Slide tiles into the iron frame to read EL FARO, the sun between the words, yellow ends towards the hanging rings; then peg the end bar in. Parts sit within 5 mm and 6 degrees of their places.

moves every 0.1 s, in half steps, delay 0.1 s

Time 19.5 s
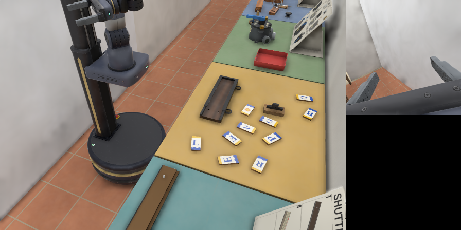C542 R409584477412507453452489587110e424558577

hold
B501498500
B504492500
B509483500
B514474500
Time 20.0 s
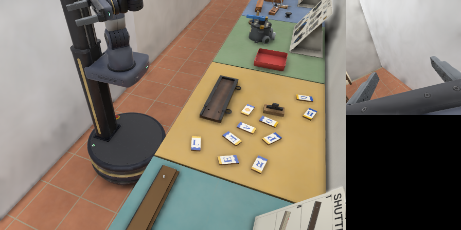C542 R409584474412507453452489587110e424558573

B517466500
B520460500
B524454500
B527448499
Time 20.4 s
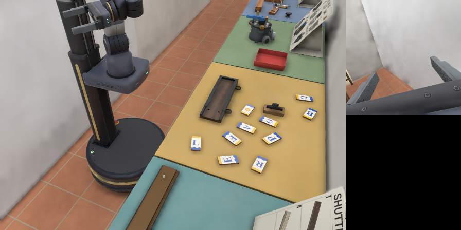C542 R411584455412507453452489587110e426558554

B529444499
B530441500
B531440500
B531440500
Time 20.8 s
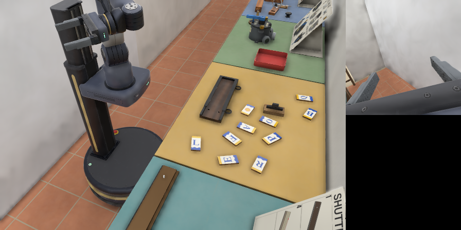C542 R413584425412507453453489587110e428558526

B531440500
B530442500
B528445499
B526450500
